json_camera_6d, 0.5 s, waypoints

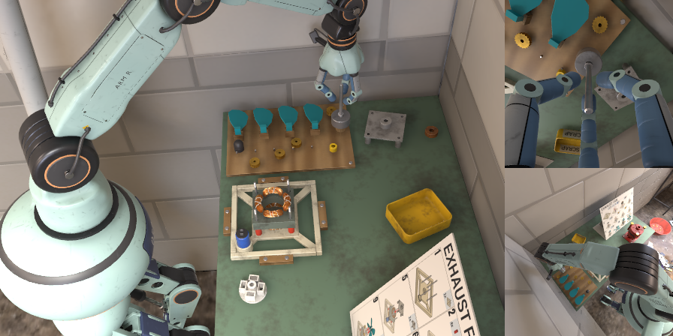R 203 -168 1315, 11 64 76, 99 -15 -1, 21, tips 0 -19 146, 16 9 146, -16 9 146. Base. Camera 1035, -10 -64 -77
{"arm": {"position": [0.203, -0.168, 1.315], "rotation": [-0.111, -0.756, 0.645, 0.988, -0.154, -0.010], "gripper": 0.021, "thumb": [0.000, -0.019, 0.146], "index": [0.016, 0.009, 0.146], "middle": [-0.016, 0.009, 0.146]}, "base": [0.000, 0.000, 0.000]}

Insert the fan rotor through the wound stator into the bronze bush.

{"arm": {"position": [0.202, -0.168, 1.315], "rotation": [-0.110, -0.748, 0.654, 0.987, -0.157, -0.013], "gripper": 0.011, "thumb": [0.000, -0.012, 0.147], "index": [0.011, 0.006, 0.146], "middle": [-0.011, 0.007, 0.146]}, "base": [0.000, 0.000, -0.001]}
